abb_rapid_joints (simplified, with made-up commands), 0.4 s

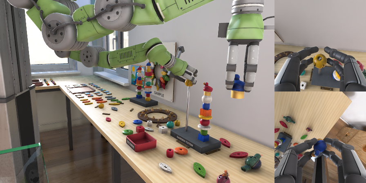R joints 26 43 52 17 121 147 -144, 602 -451 1108, 0 0 -100, -51 -86 0, 17, tips 19 -15 144, 18 18 145, -18 12 144, -18 -17 145. L joints -35 3 62 38 100 89 -52, 667 19 1049, 76 41 -50, 47 -88 0, 13, tips 18 17 144, 18 -12 143, -18 -25 146, -18 25 146. Torso joints 763. Base. Camera 325 -881 1191, 10 97 -22, 99 -11 1
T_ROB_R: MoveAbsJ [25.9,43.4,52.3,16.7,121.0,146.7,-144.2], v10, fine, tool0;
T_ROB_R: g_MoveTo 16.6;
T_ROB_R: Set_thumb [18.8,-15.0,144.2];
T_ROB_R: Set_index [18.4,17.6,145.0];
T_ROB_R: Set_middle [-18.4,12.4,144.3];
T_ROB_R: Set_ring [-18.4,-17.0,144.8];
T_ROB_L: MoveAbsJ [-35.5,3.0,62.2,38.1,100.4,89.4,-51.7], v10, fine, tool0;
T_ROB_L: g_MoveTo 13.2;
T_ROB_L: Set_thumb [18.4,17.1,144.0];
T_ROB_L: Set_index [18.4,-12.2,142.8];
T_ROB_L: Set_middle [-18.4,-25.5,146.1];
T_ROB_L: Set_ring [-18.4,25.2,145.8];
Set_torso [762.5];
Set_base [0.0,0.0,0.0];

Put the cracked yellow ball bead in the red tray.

T_ROB_R: MoveAbsJ [25.9,43.3,52.5,16.7,120.9,146.7,-144.3], v10, fine, tool0;
T_ROB_R: g_MoveTo 1.6;
T_ROB_R: Set_thumb [18.7,-9.0,141.6];
T_ROB_R: Set_index [18.9,0.1,137.4];
T_ROB_R: Set_middle [-17.4,6.5,142.3];
T_ROB_R: Set_ring [-18.4,-3.7,139.5];
T_ROB_L: MoveAbsJ [-39.9,2.2,69.7,37.6,92.1,105.5,-58.1], v200, fine, tool0;
T_ROB_L: g_MoveTo 12.7;
T_ROB_L: Set_thumb [18.4,17.7,144.4];
T_ROB_L: Set_index [18.4,-11.8,142.9];
T_ROB_L: Set_middle [-18.4,-13.3,142.5];
T_ROB_L: Set_ring [-18.4,13.2,142.3];
Set_base [0.1,0.2,0.0];
